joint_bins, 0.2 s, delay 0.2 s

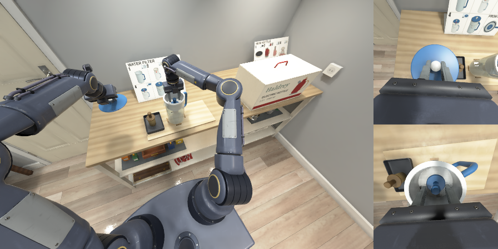R joints 20 57 57 57 116 -93 -150, 617 -230 197, 2 0 -100, -10 -99 0, 48. L joints -26 31 -9 79 -26 42 19, 632 93 305, 58 -10 -81, -16 -99 0, 25. Torso joints 489. Camera 41 -33 715, 55 -27 -79, -44 -90 0

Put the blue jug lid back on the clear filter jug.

138 117 130 124 129 126 126 111 116 140 129 119 126 129 137 0 128
